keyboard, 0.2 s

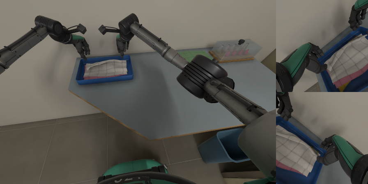R -91 377 568, -7 100 -1, -29 -1 96, 34, tips 15 23 124, 21 71 125, 4 72 125, -13 72 122, -28 74 109. L -280 370 533, 9 100 1, 1 1 -100, 34, tips 15 -22 124, 21 -71 125, 4 -71 125, -12 -72 121, -28 -73 109. Base. Head -9 46. Camera 471, 1 80 61, 100 -2 0

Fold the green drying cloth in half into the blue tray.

R> d2 r1 s1 z3 thumb 0 -3 0 index 0 3 0 middle 0 3 0 ring 0 3 0 little 0 3 0 L> d2 r1 s1 z3 thumb 0 4 0 index 0 -3 0 middle 0 -4 0 ring 0 -4 0 little 0 -4 0
